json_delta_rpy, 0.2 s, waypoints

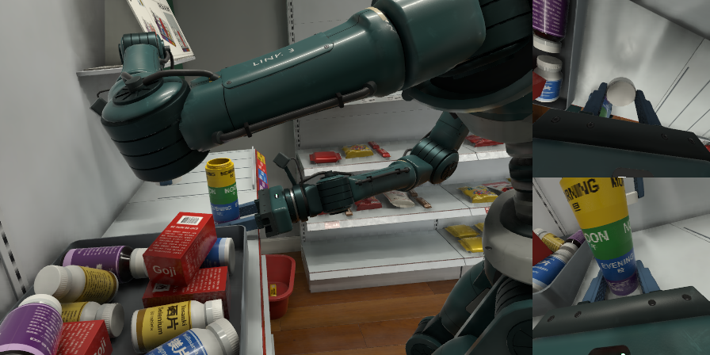R 426 219 898, 76 63 -17, 64 -77 0, 48. L 517 257 994, 0 -1 -100, 72 -69 1, 49. Base. Camera -26 646 1202, 59 -73 -34, -80 -60 -8

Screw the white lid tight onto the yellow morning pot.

{"right": {"position": {"x": -0.1, "y": 0.0, "z": 0.0}, "rotation": {"roll": 0.1, "pitch": 0.2, "yaw": 0.0}, "grip": 0.35}, "left": {"position": {"x": -14.8, "y": -11.5, "z": 25.9}, "rotation": {"roll": 0.4, "pitch": 0.4, "yaw": 13.2}, "grip": 0.37}, "base": {"forward": 0.0, "left": -0.1, "turn_left": 0.0}}
